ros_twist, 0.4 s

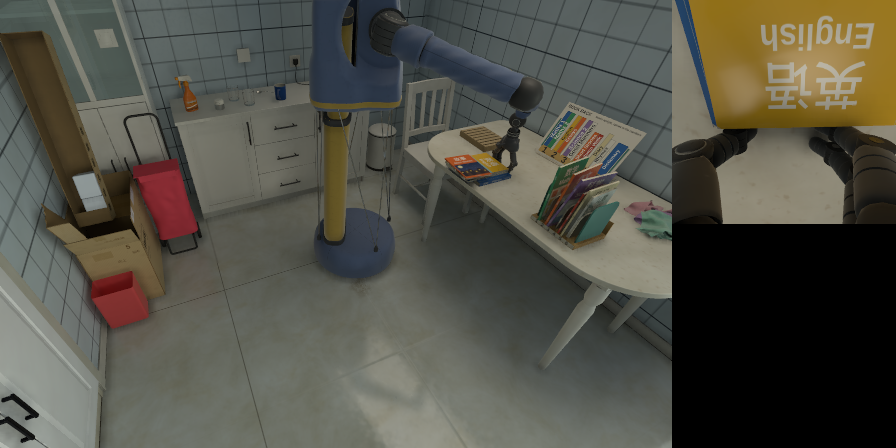R 766 -109 773, 4 3 -100, -30 95 2, 70, tips 0 -47 177, 15 46 178, -15 45 178. Base. Camera -89 -1807 1754, -2 77 -64, 100 3 1

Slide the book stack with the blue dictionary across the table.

twist: {linear: {x: -0.005, y: -0.003, z: 0.212}, angular: {x: 0.00, y: 0.01, z: 0.03}}
gripper: {position: 0.108}
thumb: {thumb_x: 0.000, thumb_y: -0.052, thumb_z: 0.000}
index: {index_x: 0.000, index_y: 0.055, index_z: -0.001}
middle: {middle_x: 0.000, middle_y: 0.050, middle_z: 0.001}
cmd_vel: {linear: {x: 0.000, y: 0.000}, angular: {z: 0.000}}
